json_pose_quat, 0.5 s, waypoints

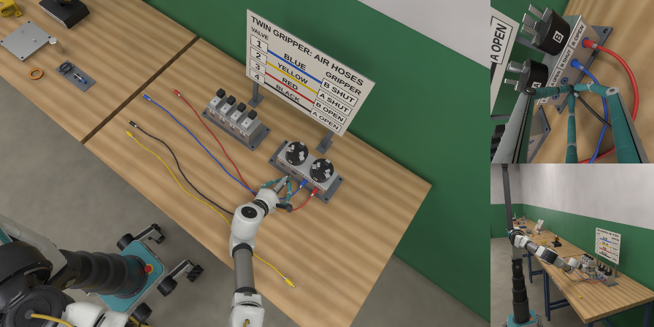R 699 -332 931, 81 4 -59, -59 -3 -81, 10, tips 0 -10 198, 11 5 198, -12 5 198. Camera 319 -464 1998, 29 25 -92, 67 -74 1
{"arm": {"position": [0.699, -0.332, 0.931], "rotation": [0.330, -0.645, 0.615, -0.311], "gripper": 0.010, "thumb": [0.000, -0.010, 0.198], "index": [0.011, 0.005, 0.198], "middle": [-0.012, 0.005, 0.198]}}

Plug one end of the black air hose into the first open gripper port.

{"arm": {"position": [0.708, -0.332, 0.931], "rotation": [0.335, -0.642, 0.611, -0.319], "gripper": 0.000, "thumb": [0.000, -0.009, 0.198], "index": [-0.003, 0.003, 0.193], "middle": [0.002, 0.002, 0.194]}}
